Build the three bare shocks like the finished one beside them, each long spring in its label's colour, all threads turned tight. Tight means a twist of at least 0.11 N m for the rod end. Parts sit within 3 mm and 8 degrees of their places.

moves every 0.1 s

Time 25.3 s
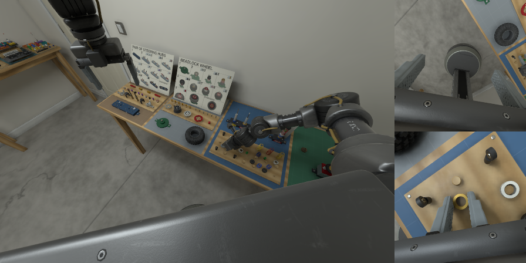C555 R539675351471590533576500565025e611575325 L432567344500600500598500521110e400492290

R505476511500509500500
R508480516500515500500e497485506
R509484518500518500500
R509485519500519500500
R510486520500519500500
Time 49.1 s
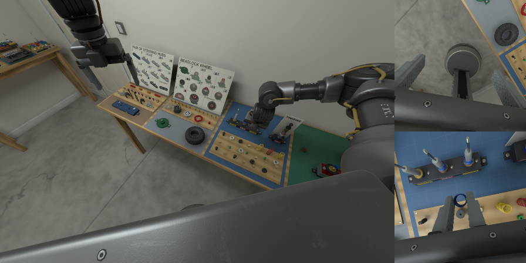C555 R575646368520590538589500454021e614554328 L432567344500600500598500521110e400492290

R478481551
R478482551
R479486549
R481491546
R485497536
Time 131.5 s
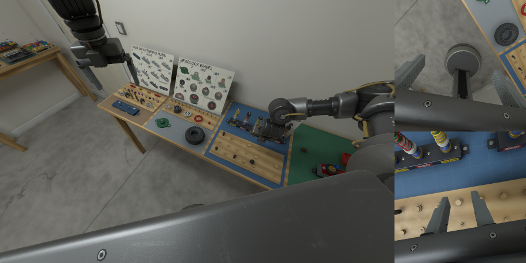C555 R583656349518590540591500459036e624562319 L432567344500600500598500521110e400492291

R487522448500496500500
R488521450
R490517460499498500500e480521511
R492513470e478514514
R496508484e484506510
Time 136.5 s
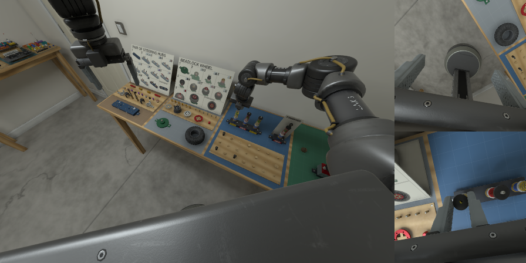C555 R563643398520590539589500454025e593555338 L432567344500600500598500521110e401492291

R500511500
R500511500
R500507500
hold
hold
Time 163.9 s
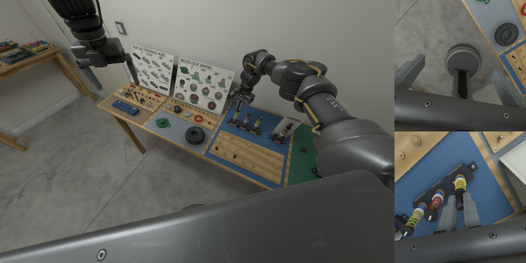C555 R562645397500600500437500577012e579560342 L432567344500600500598500521110e401492291

hold
hold
hold
hold
R500500499500488500500
R500500499500466500500
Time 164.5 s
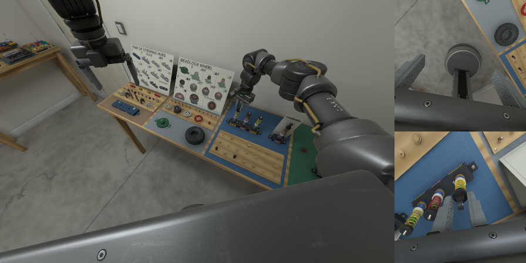C555 R562645397500600500432500573024e579560342 L432567344500600500598500521110e400492291

R500499500500448500500e500490501
R500499500500442500500
R500499500500442500500
R500500500500442500500
R500500500500441500500
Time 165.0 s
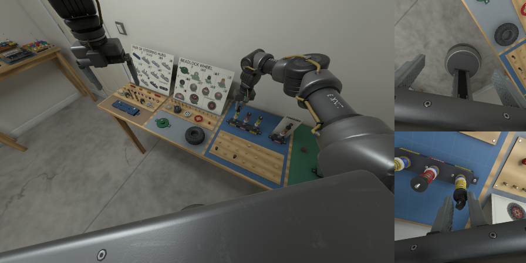C555 R562645397500600500401500484024e579555342 L432567344500600500598500521110e400492291

R500500500500441500500e499487501
R500499500500441500500
R500499499500442500500
R500499499500442500500e500495500
R500500500500442500500
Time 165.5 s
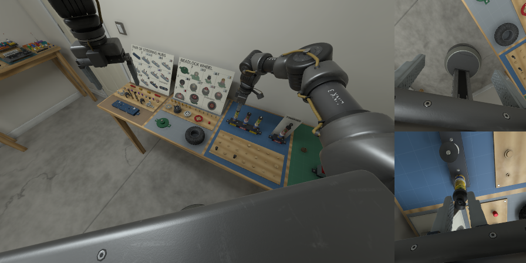C555 R562645397500600500455500411024e579550343 L432567344500600500598500521110e400492291

R500501500500442500500e499499500
R500500500500441500500e500501500
R500500500500441500500e501503500
R500499500500442500500
R501500499500441500500e501499500
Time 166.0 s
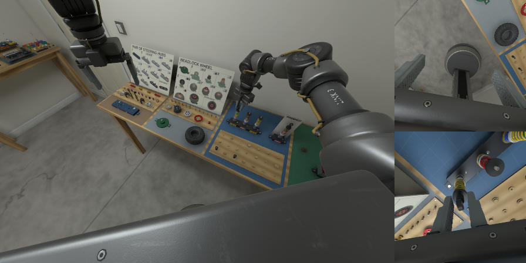C555 R562645397500600500563499422024e578549343 L432567344500600500598500521110e401492290

R500498500501441500500e503499500
R500500500500442500500e502502500
R500500500500441500500e501502500
R500501500500441500500
R500498501500441500500e499498500
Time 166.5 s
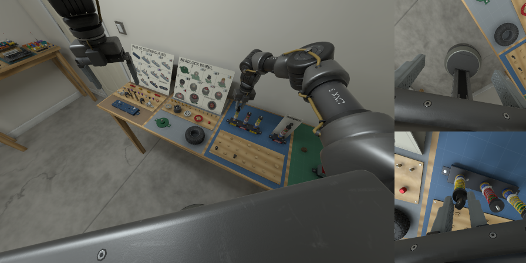C555 R562645397500600500599500516024e579549342 L432567344500600500598500521110e401492290

R500501499500441500500e500502500
R499500499500442500500e501501500
R500500500500442500500e500501500
R500500500500441500500e500501501
R501500500500441500500e500499500
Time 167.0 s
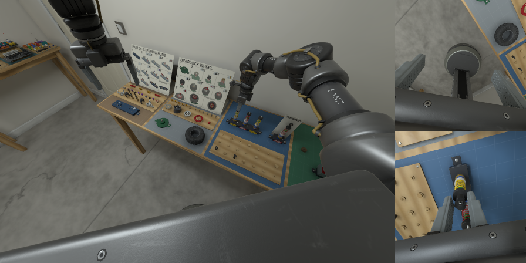C555 R562645397500600500545500589024e579550343 L432567344500600500598500521110e400492291

R501499499500441500500
R500500499500441500500
R499499500500441500500
R499499500500454500500
R499499500500477500500
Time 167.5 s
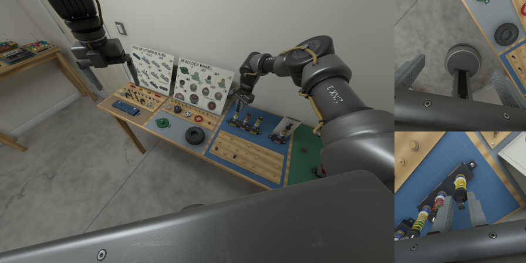C555 R562646397500600500446500584024e577546343 L432568344500600500598500521110e400492291

R500500500
hold
hold
R500500499500500500484
hold
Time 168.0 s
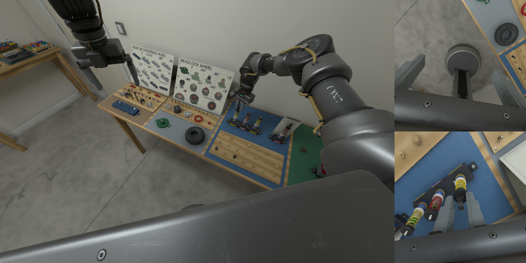C555 R562646397500600500436500577013e577546343 L432568344500600500598500521110e400492291

hold
hold
R500499500500513500500
R500499500500535500500
R500499500500552500500
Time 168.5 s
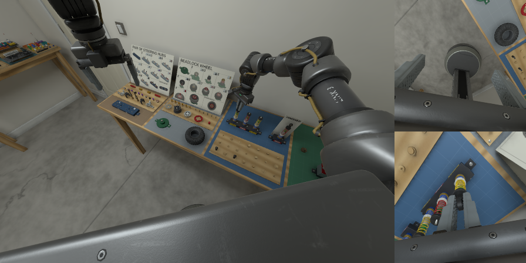C555 R562646397500600500463500593012e578547343 L432568344500600500598500521110e400492291

R500499500500558500500
R500499500500559500500
R501499500500559500500
R501499499500559500500
R501499499500558500500
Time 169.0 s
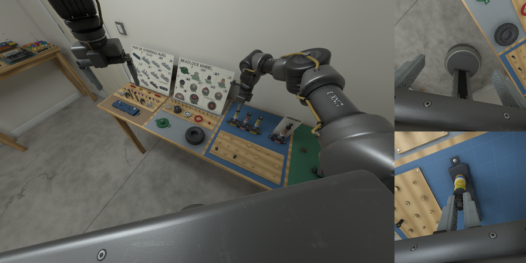C555 R562646397500600500554500584012e579553342 L432568344500600500598500521110e400492291

R500499499500558500500
R500499499500558500500
R500499499501559500500
R500499499501559500500e503502500
R500499499500558500500e500498500
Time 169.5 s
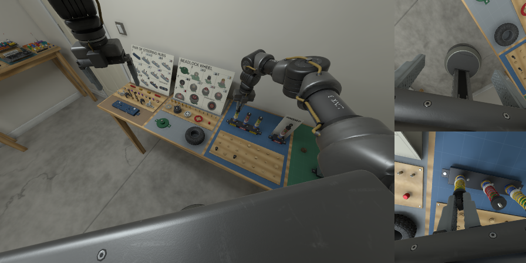C555 R562646397500600501599500485012e580557342 L432568344500600500598500521110e400492291

R500499499500558500500
R500499499500558500500e500500501
R500499499500559500500e499497501
R500499499500559500500
R500499499500559500500e499500500
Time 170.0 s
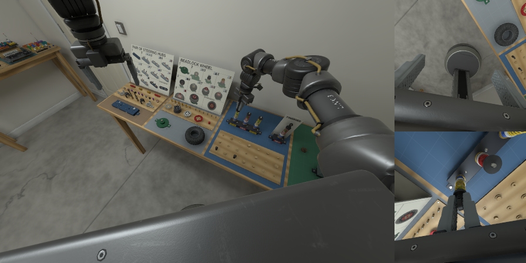C555 R562645397500600500537500407012e579557342 L432567344500600500598500521110e400492290

R500499499500559500500e499499500
R500499499500559500500e499498500
R500499499500559500500e499498501
R500499499500559500500
R500499499500558500500e500501500
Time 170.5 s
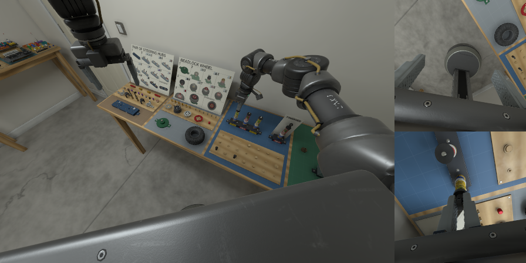C555 R562645397501600500438500422012e579557342 L432567344500600500598500521110e400492290

R500499500500559501500e500500501
R500499500500559501500e500498501
R500499500500559500500
R500499500500559500500e501500500
R500499500500559500500e501499500
